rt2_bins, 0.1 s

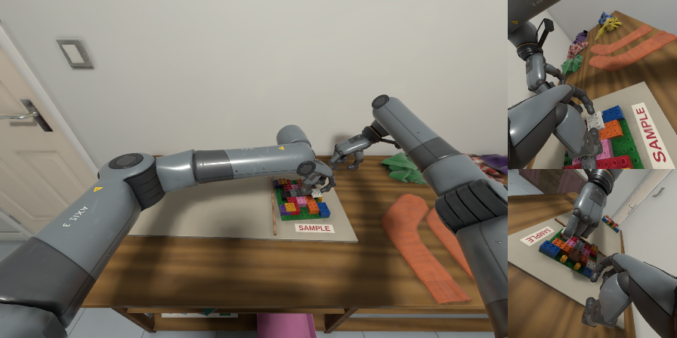R 679 -297 100, 0 1 -100, 4 100 1, 16, tips 17 23 108, 26 69 109, 6 44 75, -13 40 66. L 563 -176 91, -1 0 -100, -38 93 0, 14, tips 17 -24 108, 26 -66 109, 6 -45 65, -13 -42 58. Base. Head 3 38. Camera 137 4 506, 79 4 -61, 5 -100 0

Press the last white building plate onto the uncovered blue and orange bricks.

0 128 128 128 128 128 128 212 128 128 128 128 128 128 128 128 128 128 128 128 126 124 121 129 128 122 255 128 128 128 128 128 128 128 128 128 128 128 128 128 128 128 128 128
